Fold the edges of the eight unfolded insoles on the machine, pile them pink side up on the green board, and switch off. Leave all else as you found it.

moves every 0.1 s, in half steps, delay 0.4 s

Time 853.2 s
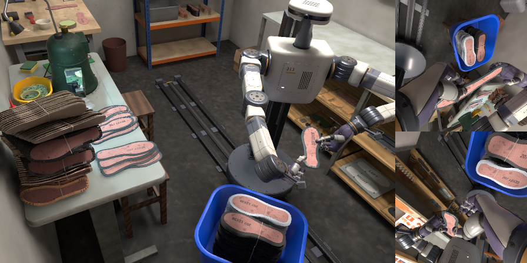C541 R613698441573496569510599494047t515516624i521577626m504578626r488578621l473580609e571671492 L636697470400502491497401515000t515463625i521448626m504450625r487452622l472451609e755671520

R466458482488510487500t500504500i500496500m500496500 L545500547
R433420466475520474500t500504499i500496499m500496499r500497500 L544500545
R409394464468528465500t501507498i500495499m500496499e367458528 L543500547
R406390472468530464500t500499500i499500500m500499500 L541498546
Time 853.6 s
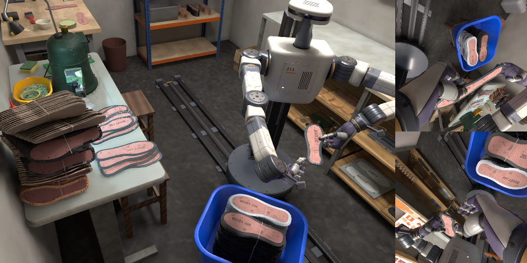C541 R613697441573496569510599494029t515525624i521569626m504569626r488569621l473571609e571671492 L642697476400502490497401515000t515463625i521448626m504450625r487452622l472451609e760670527

R404392479470530464500t500503500i500499500m500499500 L527500531
R401396487472532465500t500506499i500496500m500498500 Lt500487495m500502499r500502499
R392402494474534465500t501511497i500494499m500497499
R387408503476536466500t500496501i500502500m500501500 L499500497
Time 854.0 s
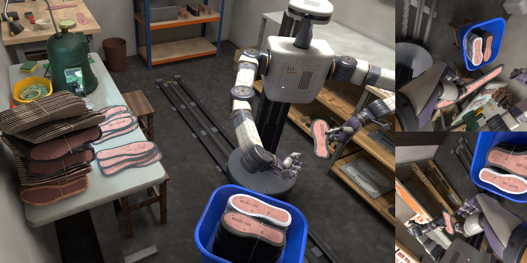C541 R600682435581493559525594476019t515531623i521564624m504566625r488565621l473567609e548664496 L652697487400502490497401515000t515463625i521448626m504450625r487452622l472451609e768669543

R383414512477538469500t499493502i500504501m500501501
R383422519479540469500m500501501e402506587
R377434525481544470500
R371446531485546471500
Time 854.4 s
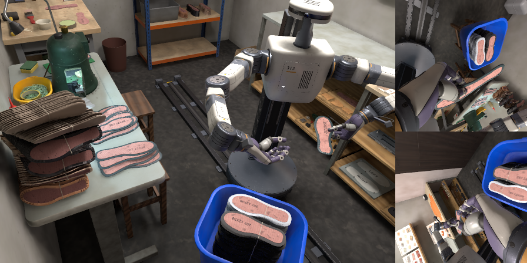C541 R580661432589483542538579452010t516537622i521560624m504564625r488565621l473567609e525663508 L654697489400502491497401515000t515463624i521448626m504450625r487453622l472451609e769669545

R364460537488548473500
R363474541491552476500
R364492544496554480500
R365508548500556483500
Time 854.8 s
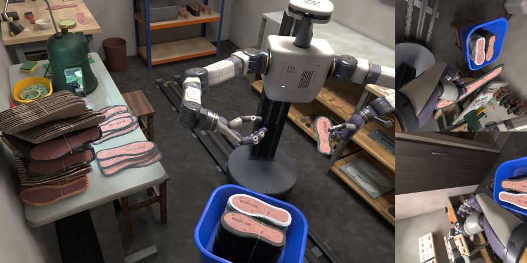C541 R557645435593469519535562430021t515529624i521565625m504565626r488565621l473567609e507665527 L655697489400502491497401515000t515463624i521448626m504450625r487453622l472451609e769669545

R368524549503554486500
R370536550507556492500
R376548552512556496500
R381554556515554501500e493482612
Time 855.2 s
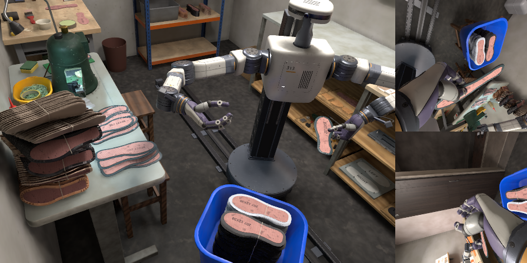C541 R532640441589456492520554418021t515529624i521565625m504565625r488565621l473567609e497668546 L655697489400502491497401515000t515463624i521448626m504450625r487453622l472451609e769669545

R384564559518552504500e499484606
R387568562518552508500e505484595
R395568565521550512500
R397570570524548515500
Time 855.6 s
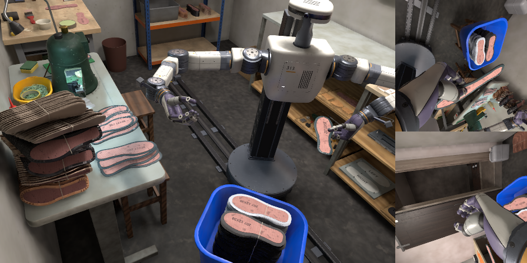C541 R503648451574452454488558420021t515529624i521565625m504565625r488565621l473567609e491666576 L655697489400502491497401515000t515463624i521448626m504450625r487453622l472451609e769669545

R402568574526546517500
R403564578526546522500
R408562582529544527500
R411556585531540528500
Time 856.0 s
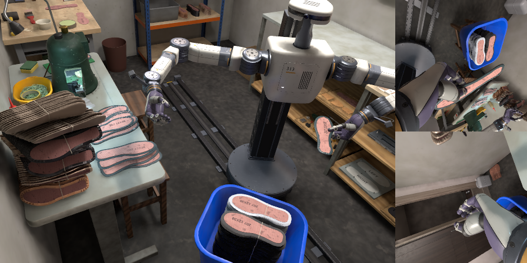C541 R482660461558462428461565435021t515529624i521565625m504565625r488565621l473567609e492663590 L654697489400502491497401515000t515463624i521448626m504450625r487453622l472451609e769669545

R415548585532538530500
R419540586533536533500
R424532586534532535500
R428524585534530537500
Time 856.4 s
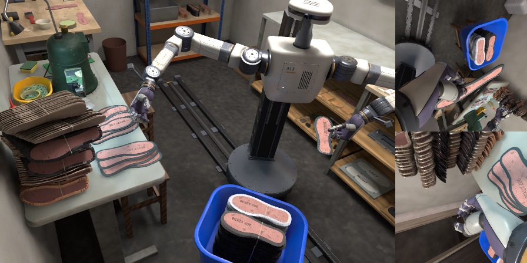C541 R462674476535484408435567464021t515529624i521565625m504565625r488565621l473567609e496654603 L654697489400502491497401515000t515463624i521448626m504450625r487453622l472451609e769669545

R432514580535526540500
R436506575535524540500
R440498570536520542500
R446492564536516542500e525438441
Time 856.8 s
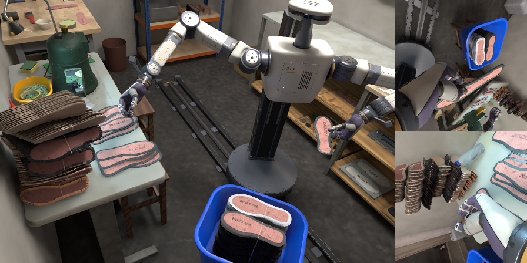C541 R445684493512511401416555496021t515529624i521565625m504565625r488565621l473567609e502637606 L655697489400502491497401515000t515463624i521448626m504450625r487453622l472451609e769669545

R449484556536514542500e524446438 Lt499488496r501502499
R454478547538512543500e521454433
R460474537538508543500e521462429
R465472526537502545500e519470428
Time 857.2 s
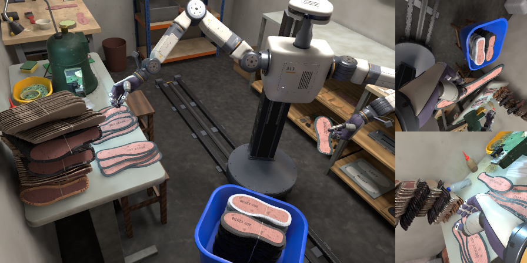C541 R430686510487537408405523522021t515529624i521565625m504565625r488565621l473567609e509618595 L655697489400502490497401515000t515463624i521448626m504450625r487453622l472451609e769669545

R471472515537498545500e514480429
R475474506538496543500e511486432
R478474497538494543500e510492436
R484478490537492540500e507498443
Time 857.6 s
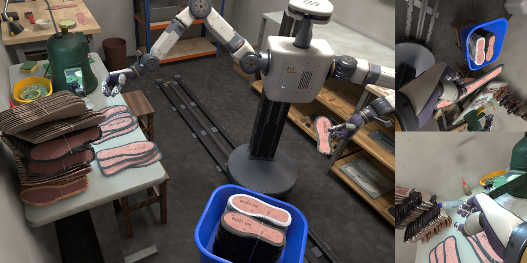C541 R420682520468552421405487530021t515529624i521565625m504565625r488565621l473567609e513610582 L655697489400502490497401515000t515463624i521448626m504450625r487453622l472451609e769669545

R492486493525494526500
R497494497
hold
hold
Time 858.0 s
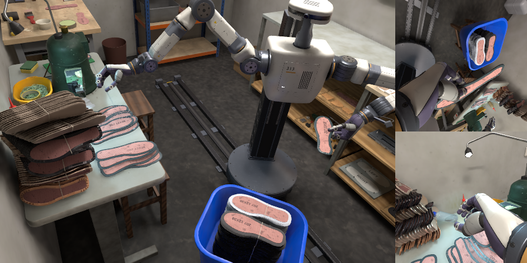C541 R414677521453560435414453518021t515529624i521565625m504565625r488565621l473567609e515608569 L655697489400502490497401515000t515463624i521448626m504450625r487453622l472451609e769669545

hold
hold
hold
R500500500
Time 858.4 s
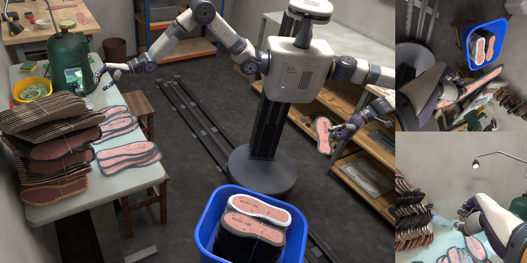C541 R414676521450561439417445513021t515529624i521565625m504565625r488565621l473567609e515608567 L655697489400502491497401515000t515463624i521448626m504450625r487453622l472451609e769669545

hold
hold
hold
hold
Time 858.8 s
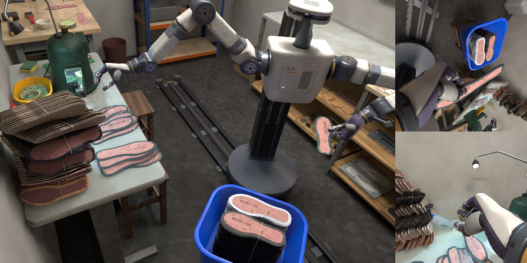C541 R414676520450561439417445513021t515529624i521565625m504565625r488565621l473567609e515608567 L655697489400502491497401515000t515463624i521448626m504450625r487453622l472451609e769669545

hold
hold
hold
hold
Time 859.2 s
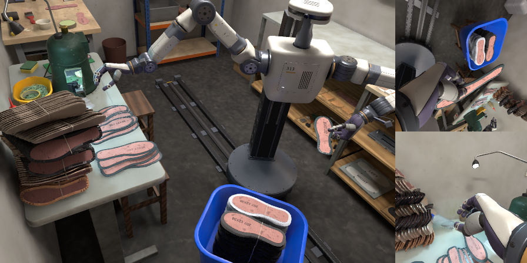C541 R414676520450561438417445513021t515529624i521565625m504565625r488565621l473567609e515608567 L655697489400502491497401515000t515463624i521448626m504450625r487453622l472451609e769669545

hold
hold
hold
hold
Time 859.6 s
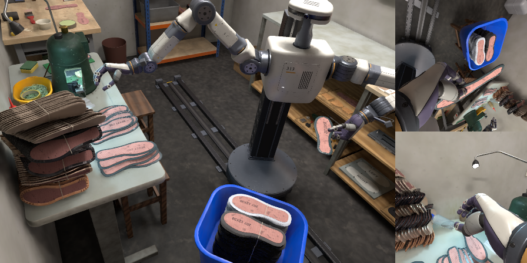C541 R414676520450561438417445513021t515529624i521565625m504565625r488565621l473567609e515608567 L655697489400502491497401515000t515463624i521448626m504450625r487453622l472451609e769669545

hold
hold
hold
hold
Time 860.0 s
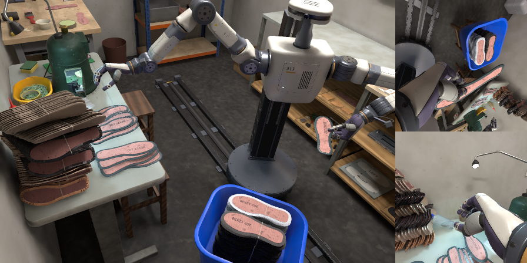C541 R414676520450561438417445513021t515529624i521565625m504565625r488565621l473567609e515608567 L655697489400502491497401515000t515463624i521448626m504450625r487453622l472451609e769669545

hold
hold
hold
hold
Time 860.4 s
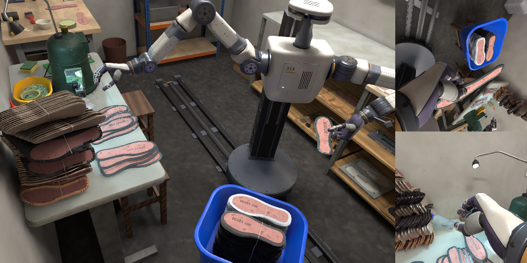C541 R414676520450561438417445513021t515529624i521565625m504565625r488565621l473567609e515608567 L655697489400502491497401515000t515463624i521448626m504450625r487453622l472451609e769669545

hold
hold
B494497504
B482490513
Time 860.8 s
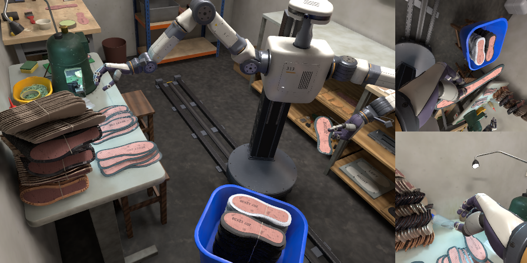C541 R414676520450561438417445513021t515529624i521565625m504565625r488565621l473567609e515608567 L655697489400502491497401515000t515463624i521448626m504450625r487453622l472451609e769669545

B469482523
B458476531
B450473536
B447474537
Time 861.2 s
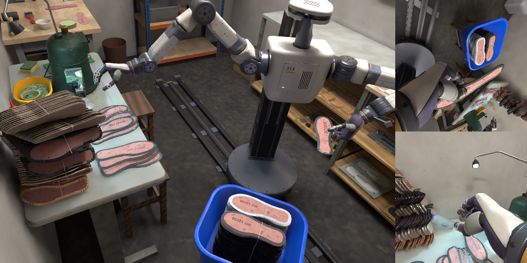C541 R414676520450561438417445512021t515529624i521565625m504565625r488565621l473567609e515608568 L655697489400502490497401515000t515463624i521448626m504450625r487453622l472451609e769669546

B448476536
B454480533
B464486525
B478492516
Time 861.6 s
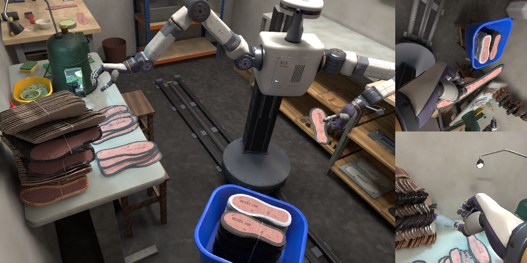C541 R411676519456561434416445505021t515529624i521565625m504565625r488565621l473567609e507608577 L654697512402502481495401514000t515463624i521448626m504450625r487453622l472451609e761669584

B491496507
hold
hold
hold
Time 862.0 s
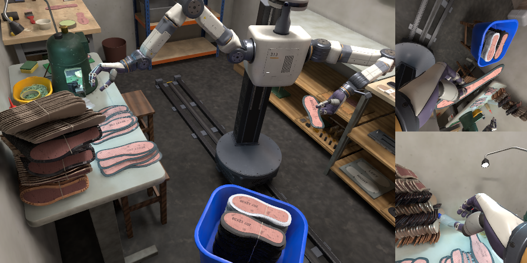C541 R411676519462561430416445498021t515529624i521565625m504565625r488565621l473567609e502608582 L653697532404502473494401514000t515463624i521448626m504450625r487453622l472451609e756669607

hold
hold
hold
hold
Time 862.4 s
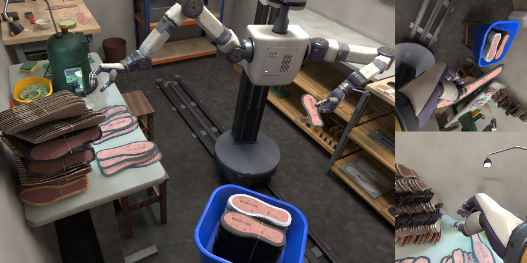C541 R411676517463561430416445496021t515529624i521565625m504565625r488565621l473567609e502608583 L654697533404502471494401514000t515463624i521448626m504450625r487453622l472451609e755669611

hold
hold
hold
hold
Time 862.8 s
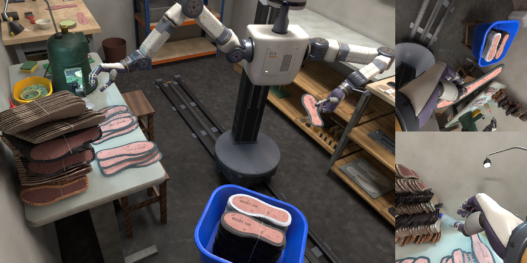C541 R411676518463561430416445497021t515529624i521565625m504565625r488565621l473567609e501608583 L654697533404502471494401514000t515463624i521448626m504450625r487453622l472451609e755669611

hold
hold
hold
R500506500 L500506500
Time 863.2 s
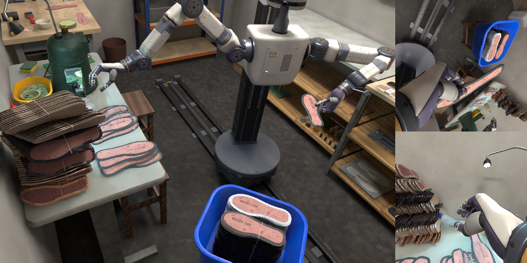C541 R411676518463561430416445497021t515529624i521565625m504565625r488565621l473567609e501608583 L654697534404502471494401514000t515463624i521448626m504450625r487453622l472451609e755669611

R500518500e500518500 L500518500e500518500
R500532500e502532501 L500532500e500534500
R500544500e500546500 L500544500e500546500
R500550500e496548499 L500552500e500546500
